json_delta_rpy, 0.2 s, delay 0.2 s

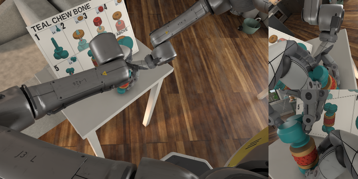R 569 81 19, -35 66 -67, 88 47 0, 11, tips 15 30 134, 17 67 135, 7 47 72, -11 44 63. L 567 81 129, 0 2 -100, -64 77 1, 26, tips 15 -28 134, 26 -70 135, 6 -70 135, -11 -47 60. Base. Camera 178 313 691, 43 -33 -84, -53 -84 6

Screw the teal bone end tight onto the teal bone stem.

{"right": {"grip": 0.00, "thumb": {"thumb_x": -0.5, "thumb_y": -7.5, "thumb_z": 2.6}, "index": {"index_x": -1.2, "index_y": 7.6, "index_z": 3.0}, "middle": {"middle_x": 0.0, "middle_y": 0.5, "middle_z": -1.0}, "ring": {"ring_x": 0.0, "ring_y": 0.8, "ring_z": -1.0}}, "left": {"position": {"x": 0.1, "y": 1.2, "z": 0.0}, "rotation": {"roll": 0.2, "pitch": 0.0, "yaw": -13.9}, "grip": 0.11}}
